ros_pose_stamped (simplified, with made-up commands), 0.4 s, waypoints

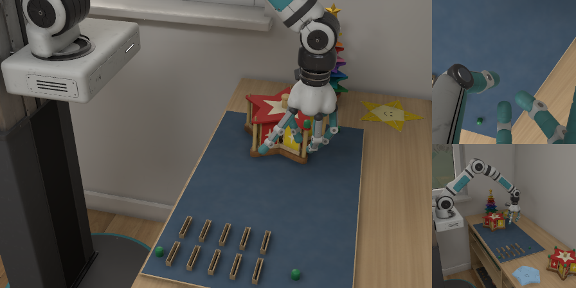R 643 -22 939, 0 0 -100, 86 -51 0, 27, tips 0 -22 146, 112 -36 130, 13 17 146, -12 17 146, -110 -35 132. Base. Camera 691 -1012 1561, -21 81 -54, 97 25 0
pose: {position: {x: 0.6433, y: -0.0224, z: 0.9389}, orientation: {x: -0.869, y: -0.495, z: 0.001, w: 0.002}}
gripper: {position: 0.0271}
thumb: {thumb_x: 0.0000, thumb_y: -0.0218, thumb_z: 0.1464}
index: {index_x: 0.1120, index_y: -0.0364, index_z: 0.1298}
middle: {middle_x: 0.0129, middle_y: 0.0174, middle_z: 0.1464}
ring: {ring_x: -0.0122, ring_y: 0.0174, ring_z: 0.1465}
little: {little_x: -0.1102, little_y: -0.0355, little_z: 0.1317}
base: {forward: 0.0000, left: 0.0000, turn_left: 0.000}

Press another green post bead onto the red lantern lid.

pose: {position: {x: 0.6540, y: -0.1663, z: 0.9219}, orientation: {x: -0.782, y: -0.623, z: 0.003, w: 0.000}}
gripper: {position: 0.0279}
thumb: {thumb_x: 0.0000, thumb_y: -0.0222, thumb_z: 0.1465}
index: {index_x: 0.1125, index_y: -0.0366, index_z: 0.1293}
middle: {middle_x: 0.0133, middle_y: 0.0181, middle_z: 0.1468}
ring: {ring_x: -0.0127, ring_y: 0.0183, ring_z: 0.1465}
little: {little_x: -0.1130, little_y: -0.0365, little_z: 0.1286}
base: {forward: 0.0001, left: 0.0000, turn_left: 0.000}
